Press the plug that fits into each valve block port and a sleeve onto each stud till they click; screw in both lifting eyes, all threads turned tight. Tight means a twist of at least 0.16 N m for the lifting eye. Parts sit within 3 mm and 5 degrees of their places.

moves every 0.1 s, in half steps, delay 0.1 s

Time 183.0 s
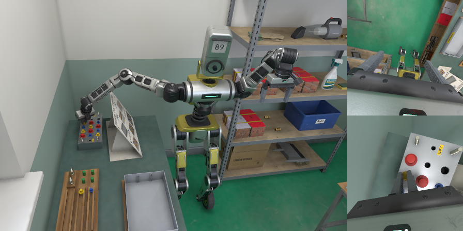C534 R365763606470590532574500567012e438675609 L620645505500600500402500479110e636618569

hold
hold
hold
R500498498
R502486499
R502470499
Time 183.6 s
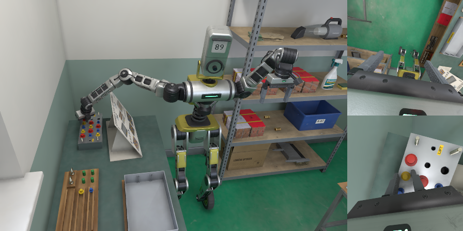C534 R365763606470590532574500567032e438675609 L620645505500600500402500479110e636618569

R504460483500496500500
R510458457500490500500
R517466428500486500500
R521478406500484500500
R524488395500482498500
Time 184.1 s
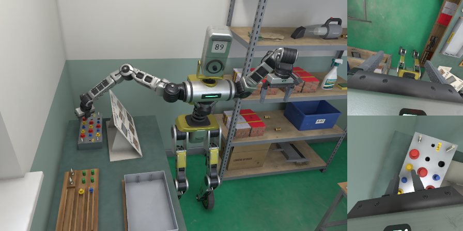C534 R367753597468590530570501572032e440667609 L620645505500600500402500479110e636618569

R524494393500482500500
R526498395500484500500
R526500393500484500500
R524502393500482500500
R524506393500482500500
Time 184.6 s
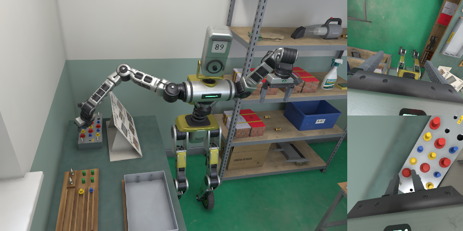C534 R373751571464590526559500581032e436665599 L620645505500600500402500479110e636618569

R524506393500482500500
R524508393500482500500
R526508395500482500500
R526510395500482500500e491534444
R524510393500484500500
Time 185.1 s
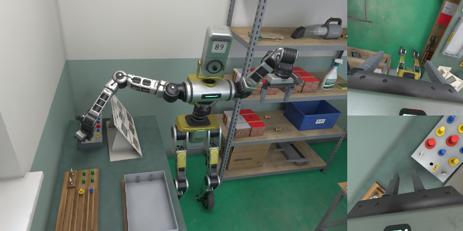C534 R380753541460590519544500590032e433670584 L620645505500600500402500479110e636618569

R525510391500484500500
R526514395500482500500
R526514395498482500500
R524514395500482502500
R524516393500482502500
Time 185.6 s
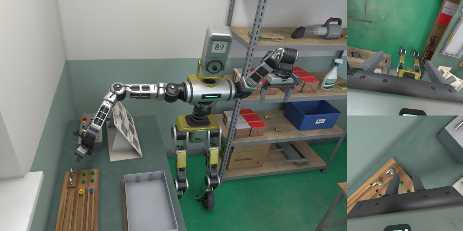C534 R388756509458590512527500596032e433680566 L620645505500600500402500479110e636618569

R526518393500482500500
R526520395500482500500
R523520405498484501500
R520520418498486501500
R512518441500490500500
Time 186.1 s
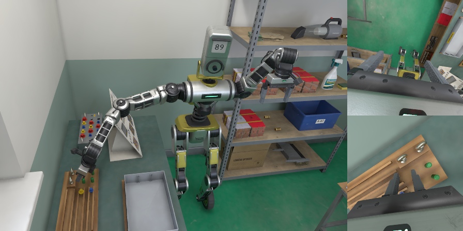C534 R395761481457590505511500599032e442691543 L620645505500600500402500479110e636618569

R508518459500492500500
R503514478
R502510492
R500506500
hold
